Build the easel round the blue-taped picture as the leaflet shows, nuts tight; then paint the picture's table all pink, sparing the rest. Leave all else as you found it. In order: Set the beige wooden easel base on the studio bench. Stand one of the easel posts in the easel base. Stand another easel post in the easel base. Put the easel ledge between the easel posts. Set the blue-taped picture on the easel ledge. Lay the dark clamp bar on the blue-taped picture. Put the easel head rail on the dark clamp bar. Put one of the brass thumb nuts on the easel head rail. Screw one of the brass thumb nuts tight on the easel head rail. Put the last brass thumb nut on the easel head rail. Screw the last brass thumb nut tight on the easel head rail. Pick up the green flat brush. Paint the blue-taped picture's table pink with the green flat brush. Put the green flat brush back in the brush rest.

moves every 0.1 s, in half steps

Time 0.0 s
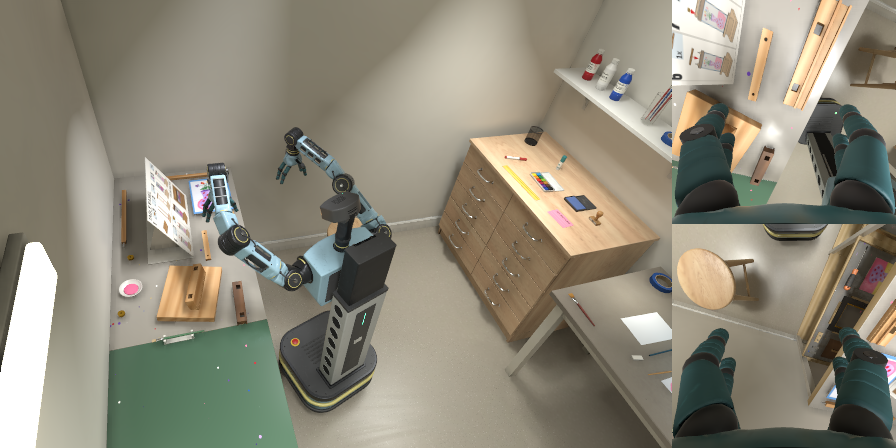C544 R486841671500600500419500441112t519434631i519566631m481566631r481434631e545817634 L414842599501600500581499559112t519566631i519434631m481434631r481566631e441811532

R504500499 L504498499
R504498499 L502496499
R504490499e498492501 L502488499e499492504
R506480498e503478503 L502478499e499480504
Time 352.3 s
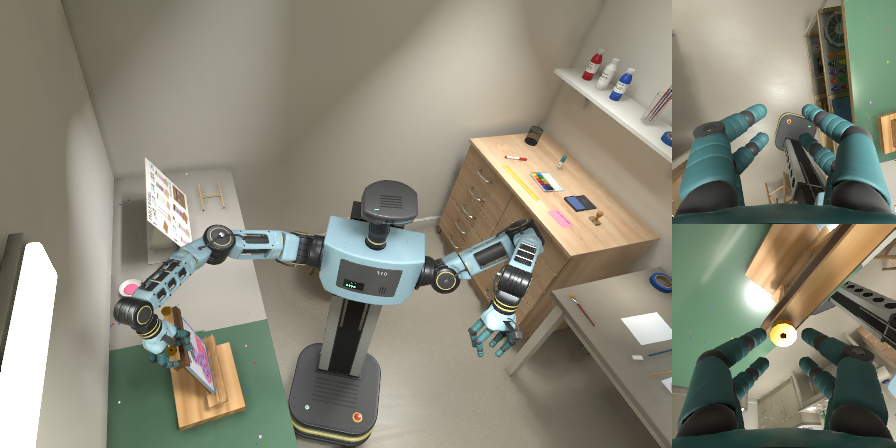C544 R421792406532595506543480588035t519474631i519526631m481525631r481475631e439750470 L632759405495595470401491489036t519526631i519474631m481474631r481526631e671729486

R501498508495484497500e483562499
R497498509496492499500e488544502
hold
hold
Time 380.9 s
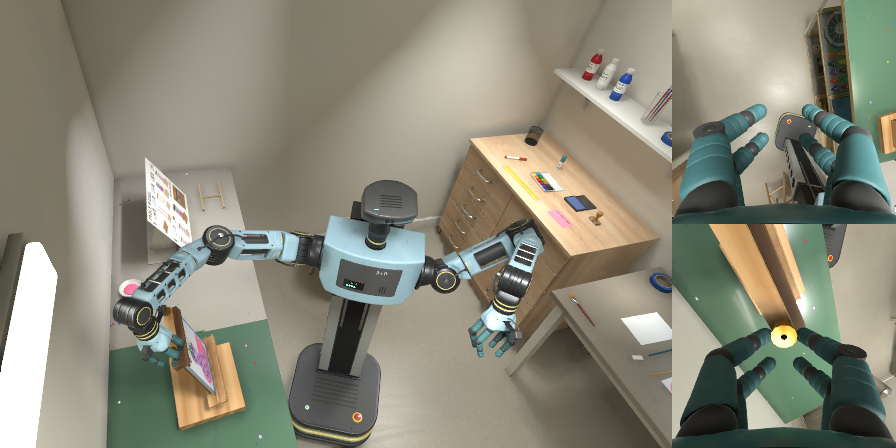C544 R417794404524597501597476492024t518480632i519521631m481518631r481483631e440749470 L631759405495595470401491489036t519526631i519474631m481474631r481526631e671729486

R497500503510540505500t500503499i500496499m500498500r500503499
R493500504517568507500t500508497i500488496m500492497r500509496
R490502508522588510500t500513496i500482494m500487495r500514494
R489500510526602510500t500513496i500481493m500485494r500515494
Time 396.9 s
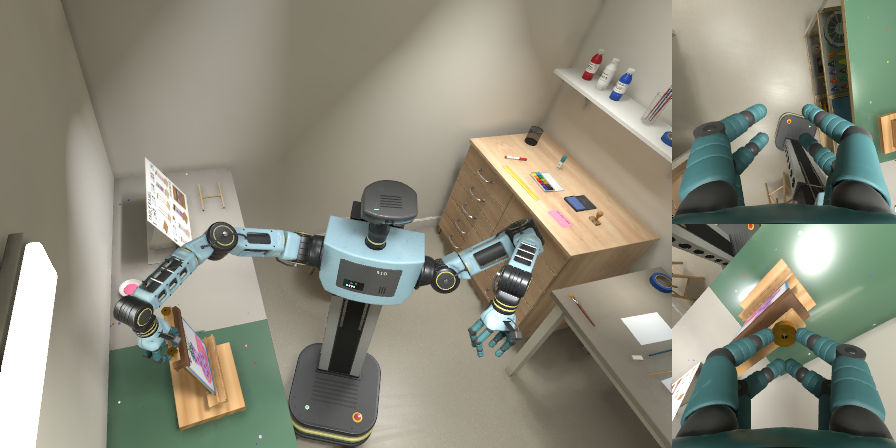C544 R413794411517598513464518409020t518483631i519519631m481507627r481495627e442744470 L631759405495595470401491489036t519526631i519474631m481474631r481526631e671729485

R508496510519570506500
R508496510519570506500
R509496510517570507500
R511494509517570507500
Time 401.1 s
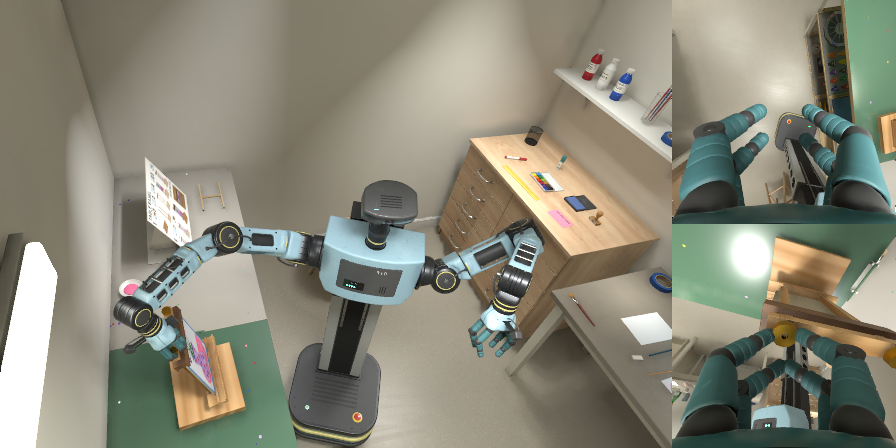C544 R421792411531594514444506582019t518484631i519518631m481506627r481496626e445739468 L631759405495595470401491489036t519526631i519474631m481474631r481526631e671729486

R503498501503508501500
R503498501503514501500
R503498501503512501500
hold
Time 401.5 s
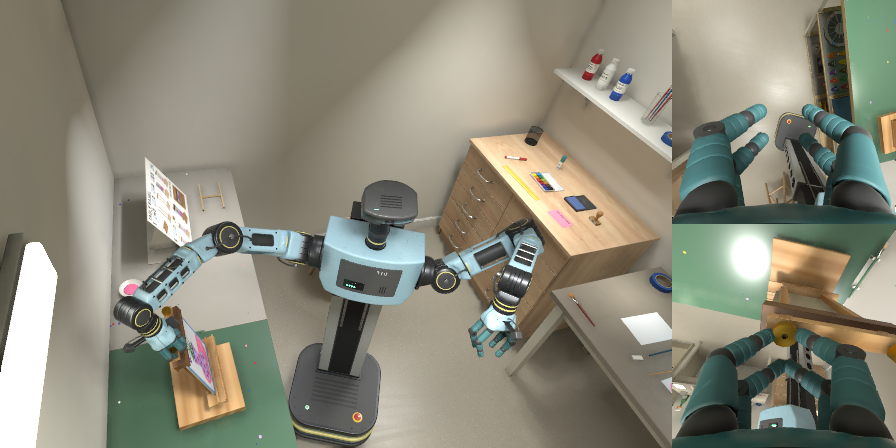C544 R421792411532594514448505585019t518484631i519518631m481506627r481496626e445739468 L631759405495595470401491489036t519526631i519474631m481474631r481526631e671729486

hold
R503498501503508501500
R503498501503514501500
hold
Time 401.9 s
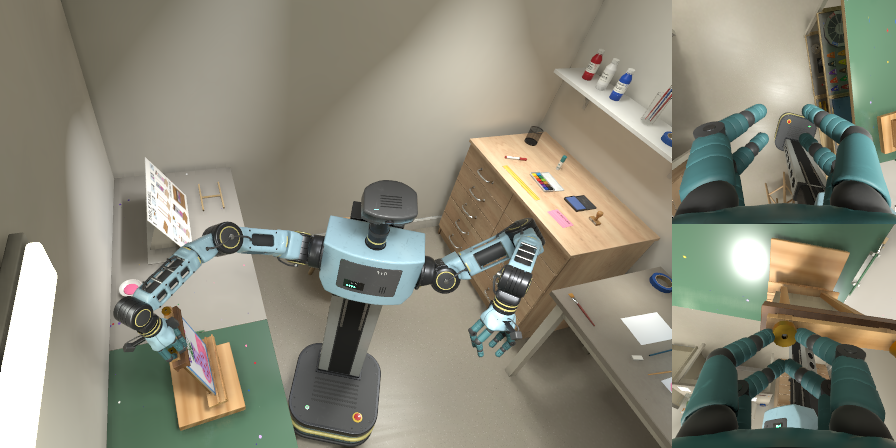C544 R421792411532594514452504587019t518484631i519518631m481506627r481496626e445739468 L631759405495595470401491489036t519526631i519474631m481474631r481526631e671729486

hold
hold
R503498501503508501500e496506501
R503498501503512501500
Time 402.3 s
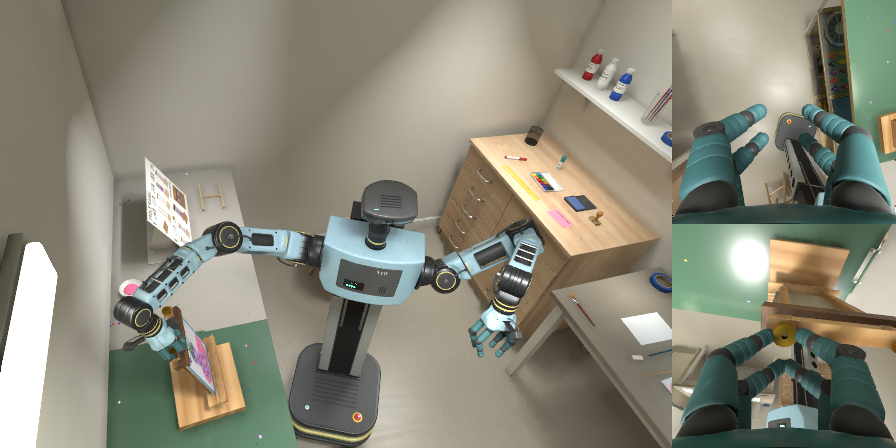C544 R421792411532594513454503589019t518484631i519518631m481506627r481496626e445739468 L631759405495595470401491489036t519526631i519474631m481474631r481526631e671729486

R503498501
hold
hold
R503498501503508501500
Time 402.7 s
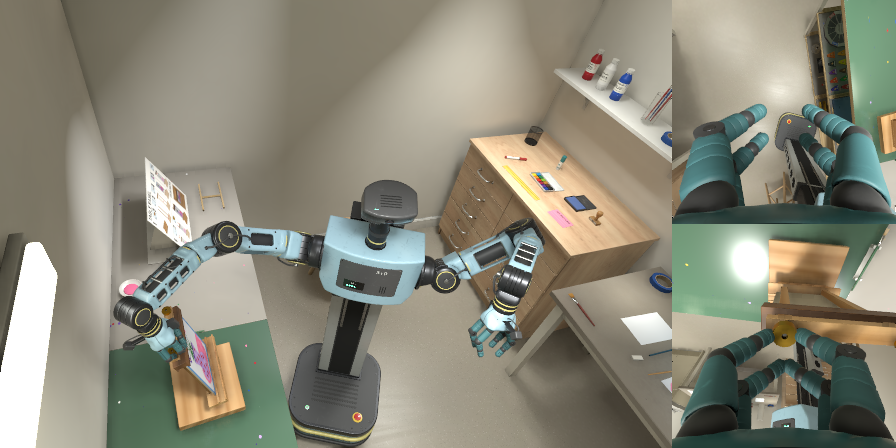C544 R421792411532594513457502590019t518484631i519518631m481506627r481496626e445740468 L631759405495595470401491489036t519526631i519474631m481474631r481526631e671729486

R503498501503512501500
hold
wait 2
Rt501522490i499466481m500479486r500521486
Rt500508497i500487495m500492496r500508496
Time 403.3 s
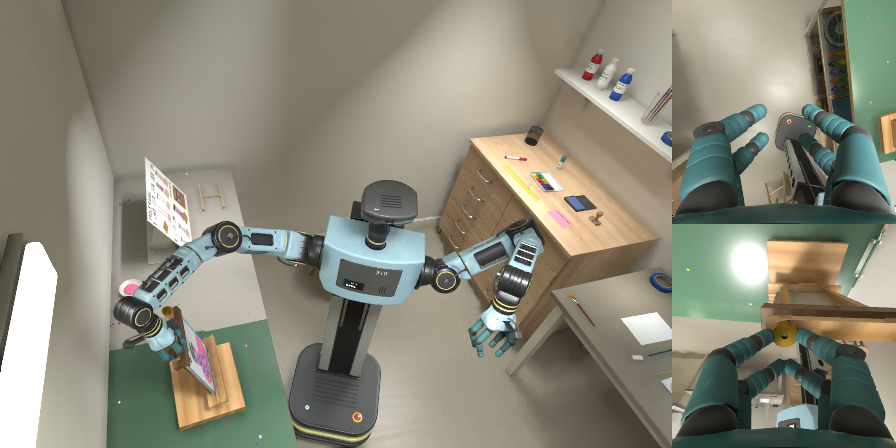C544 R421792411532594513460501592019t518483631i519518631m481506627r481496626e445740468 L631759405495595470401491489036t519526631i519474631m481474631r481526631e671729486

Rt500499500i500501500m500501500r500499500
Rt500497500i500503500m500503500r500497500
Rt500495500i500505500m500505500r500495500
Rt501489500i500511500m500515503r500484503
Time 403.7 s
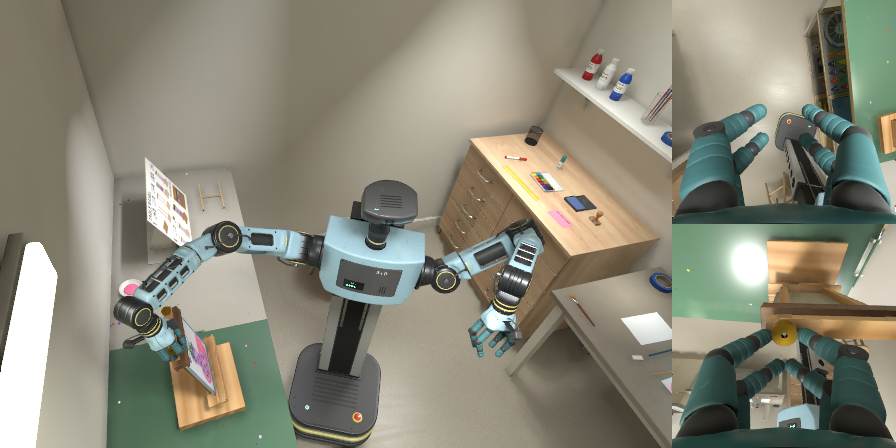C544 R421792411532594513461501592026t518480631i519522631m481509627r481493627e445739468 L631759405495595470401491489036t519526631i519474631m481474631r481526631e671729486

Rm500516503r500482503
Rt501495500i500504500m500515503r500484503
Rr500490502
Rm500505501
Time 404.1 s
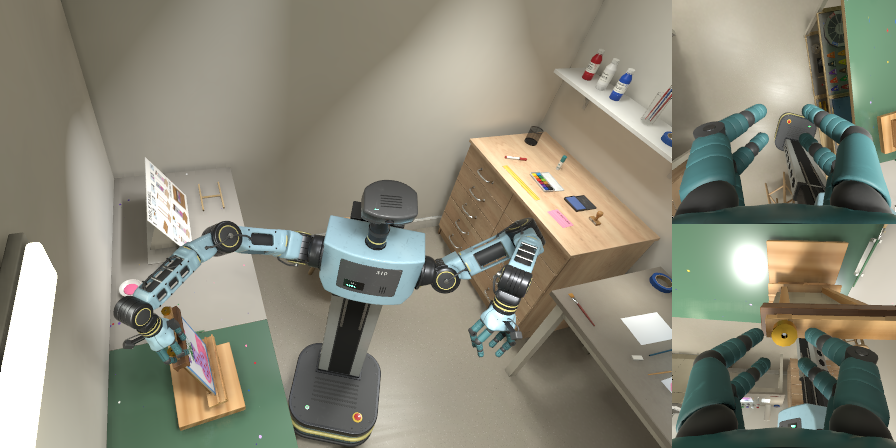C544 R421792411532594513461501592042t519471631i519529631m481525630r481475630e445739468 L631759405495595470401491489036t519526631i519474631m481474631r481526631e671729486

Rm500503501r500497501
hold
hold
Rr500499500
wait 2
R501494502
R496474499
